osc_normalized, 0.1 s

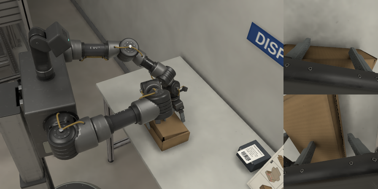R 541 17 981, 21 4 -98, -97 -14 -21, 84. L 693 68 939, 23 -21 -95, 9 -97 24, 100. Base. Camera 88 -950 2260, 25 66 -71, 95 -32 4

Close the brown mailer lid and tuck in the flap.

[-0.002, -0.002, -0.040, 0.000, 0.000, 0.000, -0.58, 0.000, 0.000, 0.000, 0.000, 0.000, 0.000, -0.82, 0.000, 0.000, 0.000]
